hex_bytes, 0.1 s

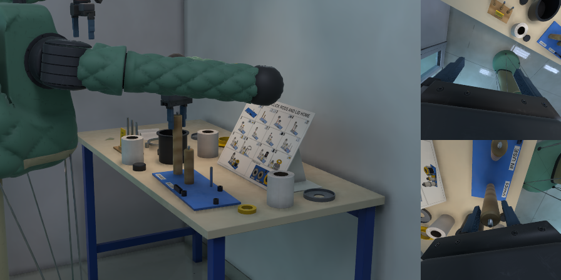R -117 503 2238, 0 100 0, -69 0 -72, 46. L -484 212 2505, 0 100 0, 63 0 -78, 110. Base. Camera 697, 0 24 97, 100 0 0

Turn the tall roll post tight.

8008008007FF8017C7949800800800800800800000800800800
